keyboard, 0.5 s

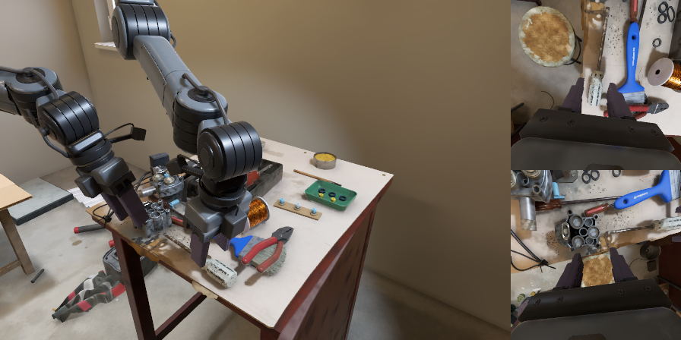R -236 374 515, 31 95 5, 78 -22 -59, 50. L -72 381 427, -19 97 17, 67 0 74, 43. Base. Camera 440, 0 47 88, 100 -1 0

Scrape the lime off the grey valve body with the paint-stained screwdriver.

L> d5 f14 s2 q1 x4
